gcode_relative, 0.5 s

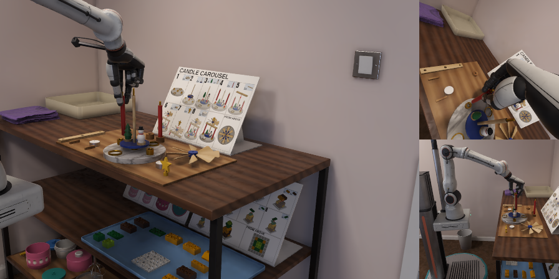R 590 -22 188, 7 2 -100, 92 38 7, 4, tips 22 52 176, 33 75 178, 9 80 178, -14 61 79, -31 59 72. Base. Camera -521 -1034 456, 83 49 -27, 51 -86 3

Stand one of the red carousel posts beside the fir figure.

G91 G1 X-10.2 Y-0.4 Z-2.3 A0.0 B0.0 C0.0 S0.0
